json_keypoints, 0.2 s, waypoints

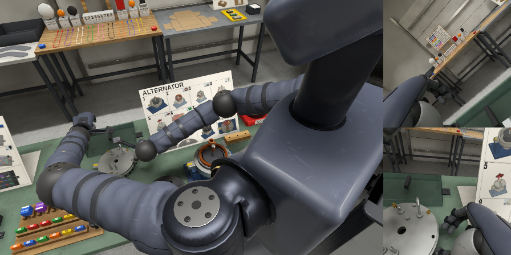R 576 126 61, 30 34 -89, 65 -75 -7, 32, tips 15 23 124, 24 70 125, 7 70 126, -10 40 66, -21 39 60. L 792 191 139, 46 -11 -88, -78 43 -46, 42, tips 15 -19 124, 23 -76 126, 6 -76 126, -10 -40 66, -22 -39 59. Base. Camera -14 307 804, 54 -45 -71, -67 -74 -4
{"right": {"points": [540.4, 84.8, 167.4, 559.5, 145.5, 62.3, 593.3, 106.4, 58.7], "thumb": [15.3, 23.5, 124.4], "index": [23.7, 70.4, 125.5], "middle": [6.5, 70.1, 125.8], "ring": [-10.0, 40.2, 65.9], "little": [-21.4, 39.2, 59.8]}, "left": {"points": [736.5, 204.6, 244.6, 767.7, 204.9, 124.6, 815.7, 178.0, 153.0], "thumb": [15.2, -18.6, 124.5], "index": [23.3, -75.7, 125.6], "middle": [6.0, -75.6, 125.6], "ring": [-10.0, -40.4, 66.1], "little": [-21.6, -38.8, 58.9]}, "base": [0.0, 0.0, 0.000]}

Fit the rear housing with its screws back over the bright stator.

{"right": {"points": [540.3, 84.9, 167.3, 559.6, 145.4, 62.3, 593.1, 106.6, 58.7], "thumb": [15.5, 23.4, 124.4], "index": [23.6, 70.7, 125.5], "ring": [-10.0, 40.3, 66.0], "little": [-20.8, 39.0, 59.3]}, "left": {"points": [739.2, 209.7, 234.7, 762.3, 217.3, 113.1, 814.0, 192.6, 137.3], "thumb": [15.3, -18.4, 124.5], "middle": [6.0, -75.3, 125.5], "ring": [-10.1, -40.2, 65.9], "little": [-20.7, -38.9, 58.3]}}
